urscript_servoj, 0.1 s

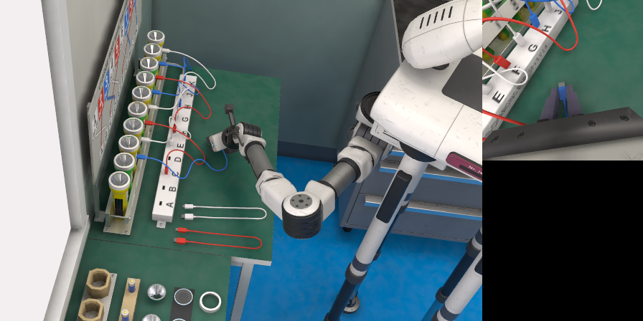R joints -90 93 106 134 120 38 148, 683 81 796, 61 -28 -74, -42 -91 0, 15. Torso joints 561. Base. Camera 24 1297 2285, 28 -60 -75, -84 -53 12
servoj([-1.5767, 1.6270, 1.8468, 2.3350, 2.0972, 0.6628, 2.5894])
rq_move(220)
set_torso([0.561])
set_base([0.000, 0.000, 0.0000])

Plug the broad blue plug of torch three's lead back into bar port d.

servoj([-1.5774, 1.6326, 1.8417, 2.3370, 2.0901, 0.6628, 2.5893])
rq_move(236)
